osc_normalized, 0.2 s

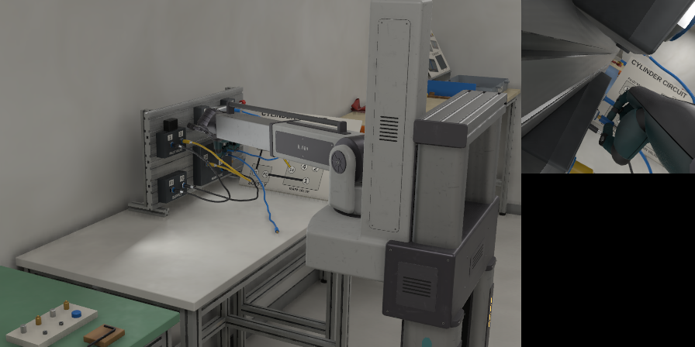R 764 -541 140, 16 -27 -95, -4 -96 27, 0, tips 17 38 104, 20 57 104, 7 33 70, -8 29 64, -17 31 56. Base. Camera -550 1724 809, 44 -86 -27, -89 -46 0

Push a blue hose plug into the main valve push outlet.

[0.010, -0.002, -0.002, 0.000, 0.000, 0.000, 1.00, 0.000, 0.000, 0.000, 0.000, 0.000, 0.000, 0.000, 0.000, 0.000, 0.000, 0.000, 0.000, 0.000, 0.000, 0.000, 0.000, 0.000, 0.000]
